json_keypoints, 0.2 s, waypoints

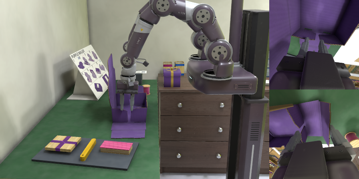R 441 -165 89, 0 15 -99, 4 -99 -15, 93. L 446 140 84, 6 0 -100, -100 0 -6, 34. Base. Camera 357 1437 561, 4 -96 -29, -100 -3 -2
{"right": {"points": [441.3, -182.4, 207.4, 439.2, -108.7, 97.1, 443.2, -220.7, 80.4]}, "left": {"points": [438.5, 140.7, 203.7, 419.4, 140.2, 82.2, 473.1, 140.2, 85.7]}, "base": [0.0, 0.0, 0.000]}

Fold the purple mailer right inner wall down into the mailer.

{"right": {"points": [442.9, -158.9, 207.6, 439.9, -78.5, 102.2, 443.7, -188.9, 78.4]}, "left": {"points": [440.5, 140.6, 192.7, 418.6, 140.6, 71.5, 474.3, 140.6, 74.2]}, "base": [0.0, 0.1, 0.000]}
